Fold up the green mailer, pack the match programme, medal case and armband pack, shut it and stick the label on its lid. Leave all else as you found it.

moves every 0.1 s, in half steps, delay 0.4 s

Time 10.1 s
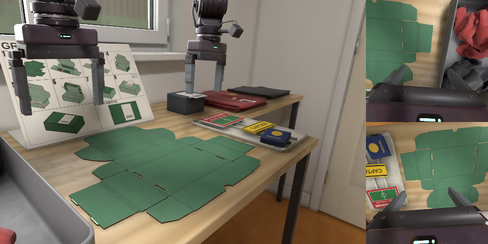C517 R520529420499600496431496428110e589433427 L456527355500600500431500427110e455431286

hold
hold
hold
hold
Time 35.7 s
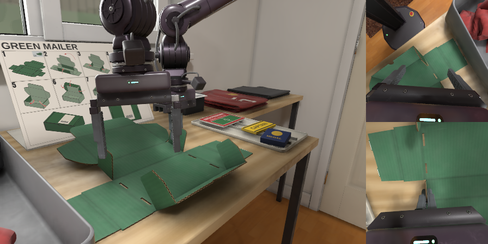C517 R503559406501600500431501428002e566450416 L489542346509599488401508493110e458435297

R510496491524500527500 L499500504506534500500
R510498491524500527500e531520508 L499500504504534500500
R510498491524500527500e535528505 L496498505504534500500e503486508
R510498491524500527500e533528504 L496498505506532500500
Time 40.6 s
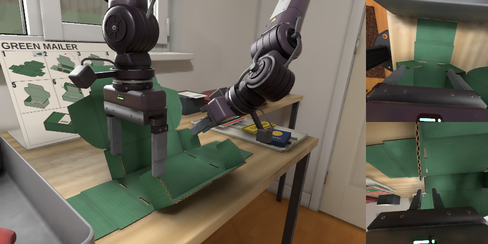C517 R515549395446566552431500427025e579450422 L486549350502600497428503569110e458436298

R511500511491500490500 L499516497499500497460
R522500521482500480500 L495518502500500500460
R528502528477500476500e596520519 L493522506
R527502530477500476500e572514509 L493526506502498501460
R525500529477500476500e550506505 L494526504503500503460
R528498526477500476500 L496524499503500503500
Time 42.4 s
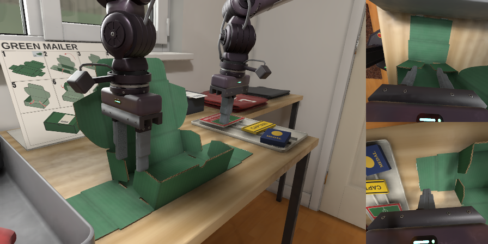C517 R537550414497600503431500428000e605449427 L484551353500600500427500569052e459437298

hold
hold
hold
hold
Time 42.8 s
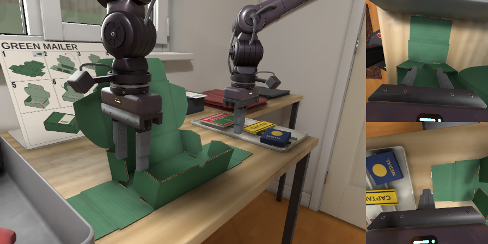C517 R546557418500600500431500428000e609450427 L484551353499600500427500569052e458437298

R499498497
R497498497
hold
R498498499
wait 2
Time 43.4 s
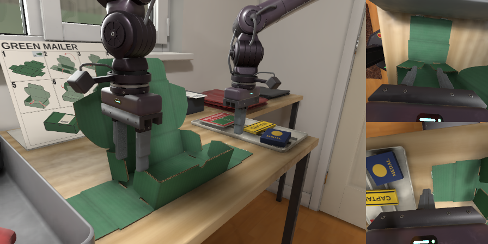C517 R546557418500600500431500428000e609450427 L484551353500600500427500569052e458437298

R501512498 L501518492498500499473
R503524497 L501522492
R502530494 L501524492497500497500
R500530496 L501528492
R499530497500502500500 L501524492497502497500
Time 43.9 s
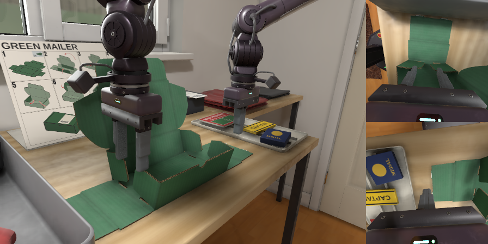C517 R546558418500600500431500428000e608450427 L484551353500600500427500569052e459437299

R501526496 L501518492
R500514496 L503518493
R496504494
R492502488
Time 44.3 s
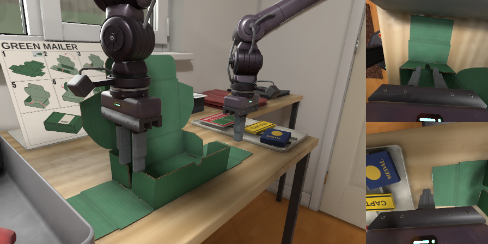C517 R546565418500600500430500428000e607454426 L484553353501600499428502569024e459439299

R487502484
R488502487
hold
R494494493
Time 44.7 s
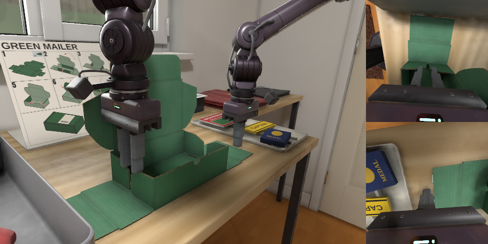C517 R546567418500600501430501429000e606455426 L484553353501600499428502569023e459439299

R492484493
R496474494
R492470493
R489468489
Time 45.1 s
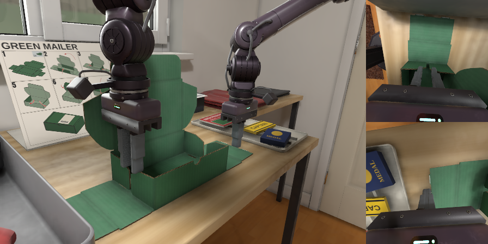C517 R545567416501600501430501429000e605455425 L484553353501600498428502569023e459439299

R485466483
R480468479e488486504
R477472476
R474474473
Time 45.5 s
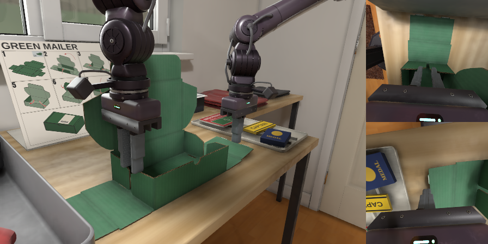C517 R544562415501600500430501429000e606453426 L484553353501600498428502569023e459439299

R474478473
R472484472
R471490469
R471496469
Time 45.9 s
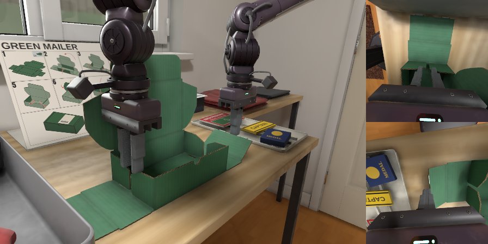C517 R541555412501600501430501429000e603451427 L484553353501600498428502569023e459439299

R471502469
R468508468
R467516465
R469528468
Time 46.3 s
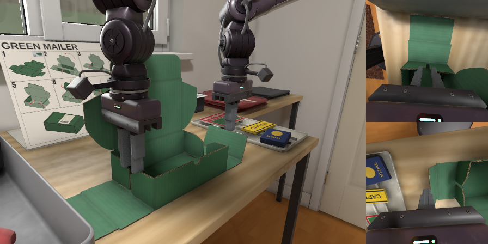C517 R536551407501600500430501429000e599451426 L484553353501600499428502569023e459439300

R474538473
R480542479e465520484
R487538484e473516487 L501516492
R493536491
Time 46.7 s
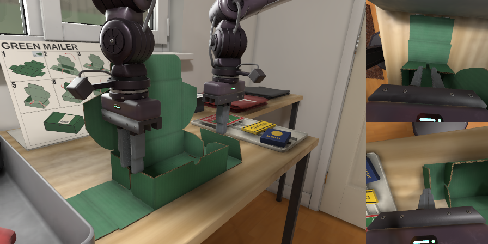C517 R529553400500600500430500428000e591455424 L484553353501600499428502569023e459439300

R498528495
R503496503
R508464507
R508448507
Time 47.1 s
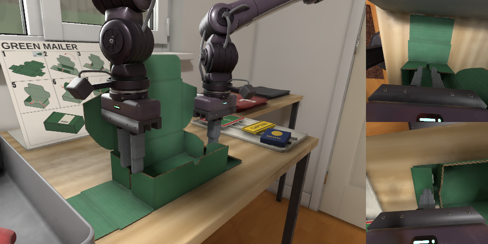C517 R525562396500600500430500429000e585459421 L484553353502600499428502569023e459439299

R504446506
R501466503
hold
hold
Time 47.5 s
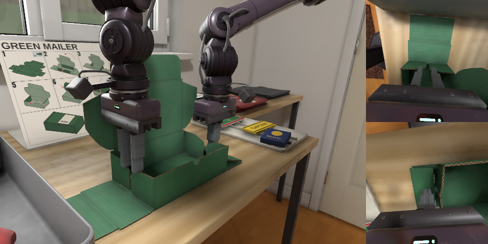C517 R526559397500600500430500429000e588456423 L484553353502600499428502569023e459439299

hold
hold
R493484501503500508540
R487468506506500517540
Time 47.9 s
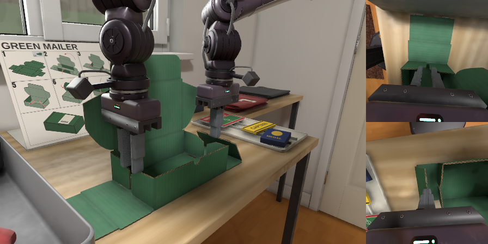C517 R527553398500600500430500429000e589454424 L484553353502600499428502569023e459439299

R486462509505500519540e532478513
R486464509505500519540
R481470514506502524540
R477478519507502531540
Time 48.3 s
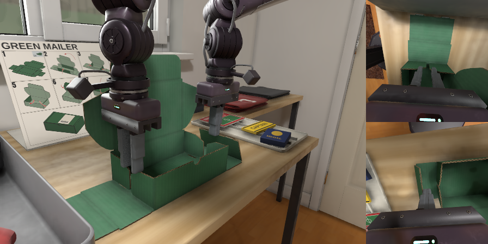C517 R525550398494600502430497429000e592453425 L484553353502600499428502569023e459439299

R479492520510502530540
R485502516509504525540
R491502507507504516540
R497500501502502505536
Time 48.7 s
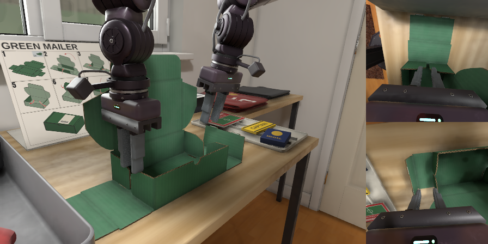C517 R521543402475597507431487429045e602450427 L484553353502600499428502569023e459439299

hold
hold
R498534495
R495566491e478528491
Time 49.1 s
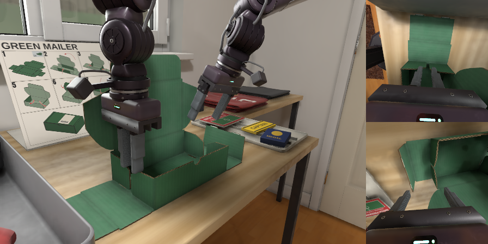C517 R519543404464592512431483430102e608451427 L484553353501600498428502569023e459439299

R492578488e470534488
R490572487e473534487
R494554489e478526489
R497532492
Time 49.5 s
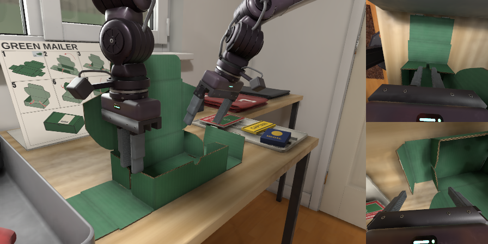C517 R519551403464593512431483430109e606454426 L484553353501600498428502569023e459439299

R493514491
R489504489
R487500489
R491498490
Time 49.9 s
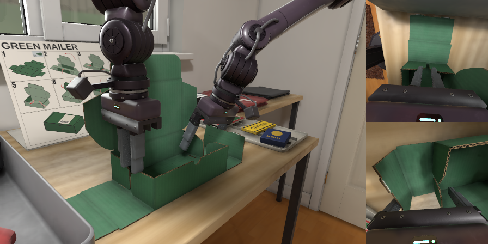C517 R517563401464593512431483430109e601460424 L484553353502600498428502569023e459439300

R494486493493498508500
R494474493487498512500
R492464493485500516500
R491460490486500514500
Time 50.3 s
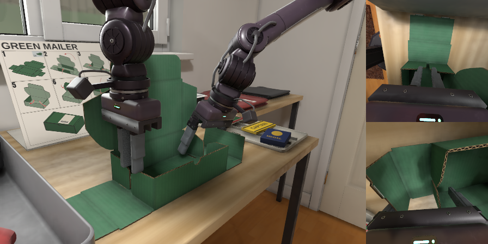C517 R516563401465593513430484430110e599461423 L484553353501600498428502569023e459439300

R488460487489498511500
R487462484492498510500
R483466483
R485476483
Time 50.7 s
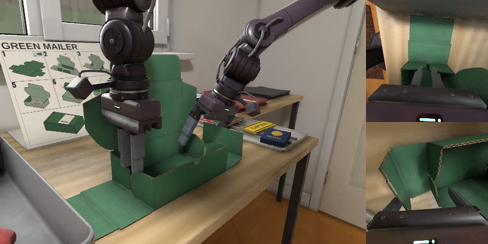C517 R516557400457590505433472432110e607458424 L484553353501600498428502569023e459439299

R497500497503500497500e484496502
R511526511507500492500
R517542516511500489500
R516546513511500489500
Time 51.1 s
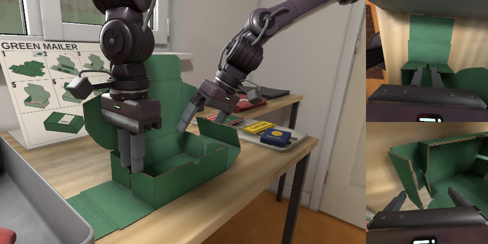C517 R514551398454589502434467432110e609456425 L484553353501600498428502569023e459439299

R508538507507500492500
R502526501
R501512498
hold
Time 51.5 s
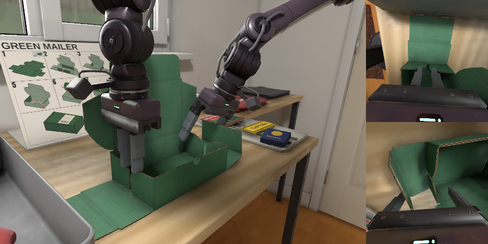C517 R517559401461592509432477430109e605458424 L484553353502600498428502569023e459439299

hold
R494498493499500504500
R489494489495500507500
R491488490487500510500
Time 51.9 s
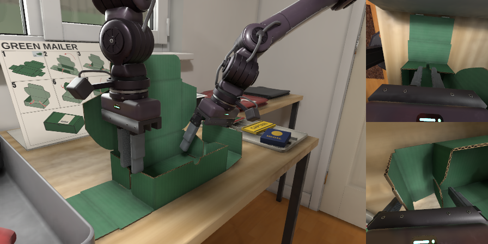C517 R517563401462592510432479430109e603460424 L484553353502600498428502569023e459439299

R495480496483500517500
R499474497482500519500e539484505
R498470495480500518500
R494470493483500517500
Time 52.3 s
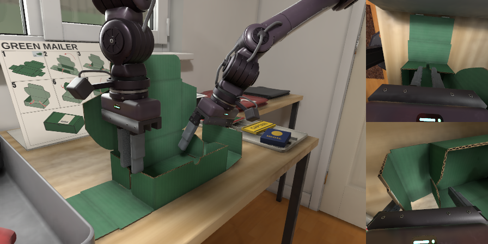C517 R515561400458590505433472431109e605460424 L484553353502600499428502569023e459439299

R493474491486500514500
R488478487492500510500
R483480483496500505500
R479478477494498504500
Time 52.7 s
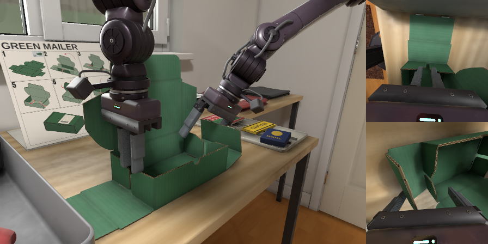C517 R515555400446584493437454437110e614456424 L484553353501600498428502569023e459439299

R475478475493498508500
R480484479486500514500
R488490487482500519500
R494494493487500512500
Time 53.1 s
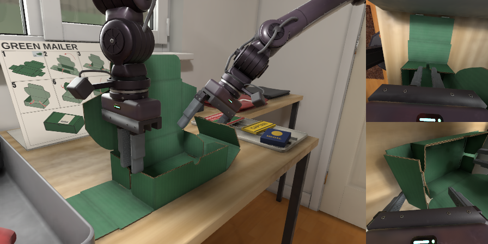C517 R513550397442580489440448439110e616456424 L484553353501600498428502569023e459439299

hold
R497500497499500502500
hold
hold
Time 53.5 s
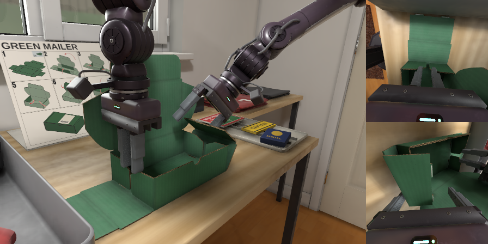C517 R510548394434573481446436445110e618457424 L484553353501600498428502569023e459439299

R499500497500500500460
R499500497500500500460
R497500497500500500460
hold
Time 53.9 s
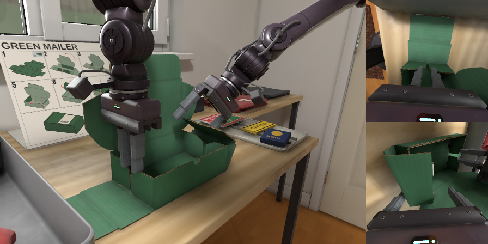C517 R510548394434572481446436445110e618457424 L484553353501600498428502569023e459439299

R499498497500500500460
hold
hold
hold
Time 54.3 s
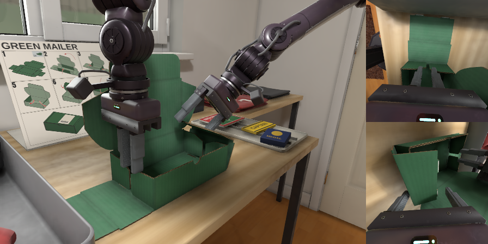C517 R510548394434572481446436445080e618457424 L484553352501600498428502569023e459439299

hold
hold
R503508503504502500480
R507518509512506498500
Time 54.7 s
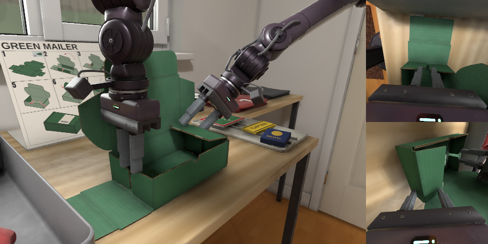C517 R510548394434572481446436445055e618457423 L484553352501600498428502569023e459439299

R503516503517506494500e484502502
R496508499524504488497
R494504498528504483500
R494504498528506483500
R494504498530504484500
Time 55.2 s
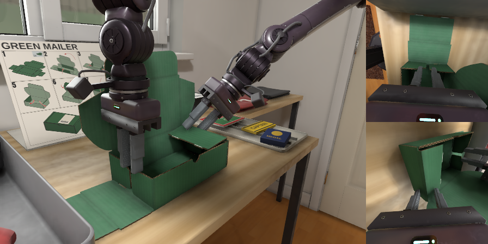C517 R511550396434574487444440443035e617458424 L484553353501600498428502569023e459439300

R495506496531502482500
R495508496532502480500
R494512498533502481503e432518488
R494516498533502483500e433522484
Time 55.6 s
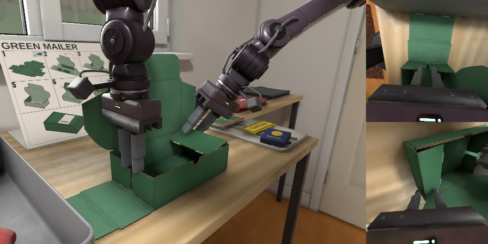C517 R511552396444582506436460435033e609459424 L484553353502600499428502569023e459439300

R496516500531502487500
R498516499530502490500
R499518502526500493497
R501520503522500498500
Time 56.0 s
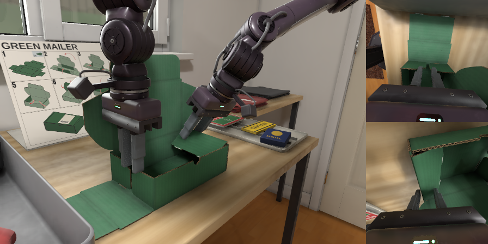C517 R510553395456586527431487429033e596463422 L484553353502600499428502569023e459439300

R503520503518500503500
R509518510512498507496
R515516512507498509500
R513512511504500506500
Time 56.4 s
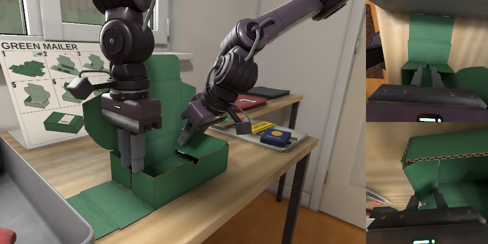C517 R509557396461581545430506429036e588468418 L484553353502600499428502569023e459439300

R508508507
hold
hold
R505504504501500498503
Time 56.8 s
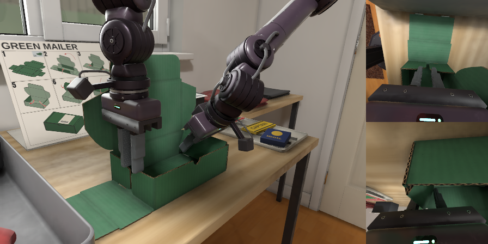C517 R511560397456574551430508429033e583463419 L484553353502600499428502569023e459439299

R505504504500500500467
R503504503494500504500
R502504501488500508500
R502502501491500507500
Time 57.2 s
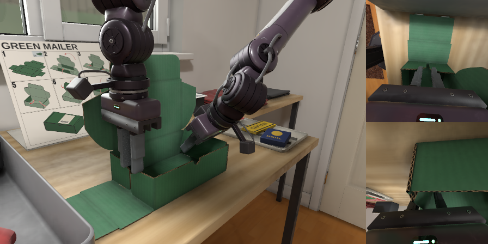C517 R511560398456574551430508429033e583463419 L484553353502600499428502569023e459439299

hold
hold
hold
hold
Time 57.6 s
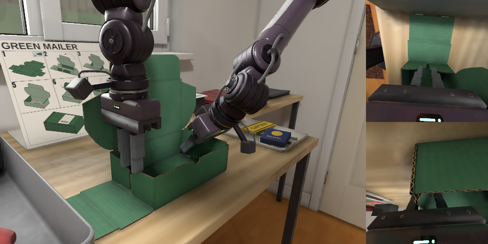C517 R511561397452575546431500428022e583459420 L484553353502600499428502570023e459439300

hold
hold
R497504501500502500508
R498508499
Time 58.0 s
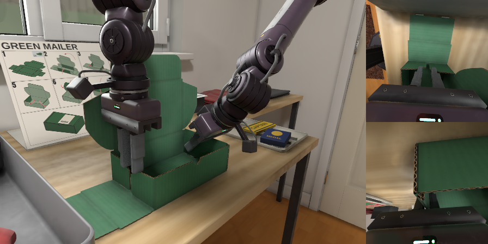C517 R512561398452574546430499428010e584459420 L484553353501600499428502569023e459439300

R498516499e486506492
R496524499
R496532499
R498534499500500500508
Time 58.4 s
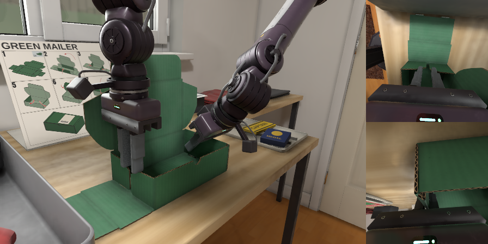C517 R512561398452574546430500428009e584459420 L484553353501600499428502569023e459439300

R497530501
R497526501
R496524500505498504500
hold
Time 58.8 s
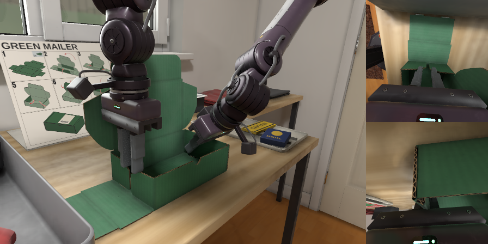C517 R512563398453576546430500429010e583461420 L484553353501600499428502569023e459439300

R496524500
hold
hold
hold
hold
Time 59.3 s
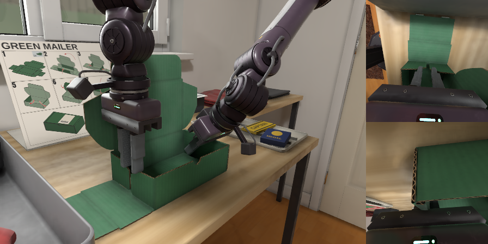C517 R512563398454576545430500429010e583461420 L484553353501600499428502569023e459439300

hold
hold
hold
hold
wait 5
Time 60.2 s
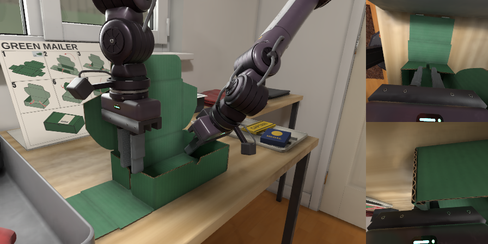C517 R512563398454576545430500429010e583461420 L484553353501600499428502569023e459439300

hold
hold
hold
hold
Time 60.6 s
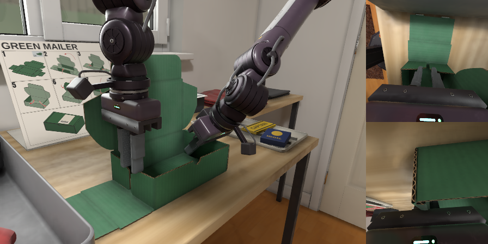C517 R512563398454576545430500429010e584461420 L484553353501600499428502569023e459439300

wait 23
R496510500506500507490 L504480491498496499477
R496500500 L505448487498492499500
R497498501507500505500 L502444490500484500500
R499500502 L500460489500476500500
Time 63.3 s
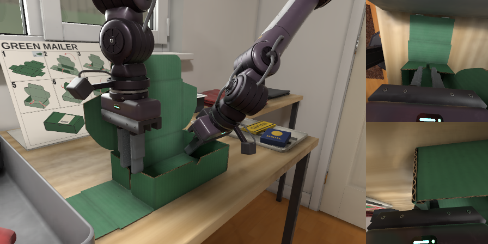C517 R512563398454577545430500429010e584461420 L484553353501600499428502569023e459439300

R513502516 L497480490500468500500e495490485
R528502533503500503500 L495494491500464500500
R538504541e524480516 L494500493499464502500
R538504541e535488516 L494500493499462502500
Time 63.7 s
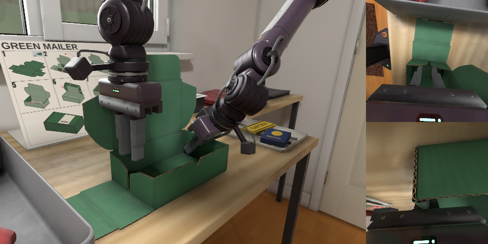C517 R511563398453576546430500428009e583460420 L484544351502600498422503562016e457434295

R538504539504498501500e536490512 L495498491500462500500
R538502539e535488510 L497498492502464501500
R538502541e536492508 L495500491501464503500
R533502537503498503500e534492507 L493502491499462502500
